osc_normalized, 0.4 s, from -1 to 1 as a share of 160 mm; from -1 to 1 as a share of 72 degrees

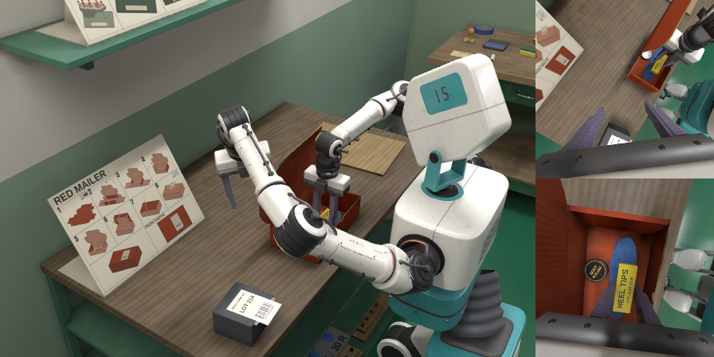R 405 -30 53, 0 1 -100, -100 -2 0, 38. L 472 243 267, 1 -26 -96, -74 -65 17, 90. Base. Camera -224 1209 1106, 47 -69 -55, -83 -56 0

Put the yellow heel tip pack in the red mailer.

[0.028, 0.004, -0.127, -0.006, -0.001, 0.000, 0.17, 0.000, 0.000, 0.000, 0.000, 0.000, 0.000, -0.41, 0.000, 0.000, 0.000]
